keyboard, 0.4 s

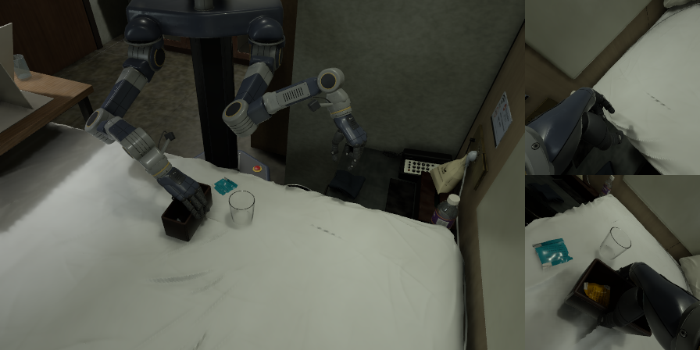R -207 782 710, 0 100 0, 94 0 -34, 78, tips 15 3 125, 21 101 126, 4 91 126, -12 93 121, -28 97 106. L 245 678 790, -10 99 -10, -70 0 71, 23, tips 15 -20 124, 15 -74 125, 6 -43 74, -10 -40 66, -21 -39 60. Base. Camera 1481, 1 68 73, 100 -1 0

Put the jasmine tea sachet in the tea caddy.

R> a3 r36 w13 e4 x15 ring 0 -5 1 little 0 3 -1 L> x1
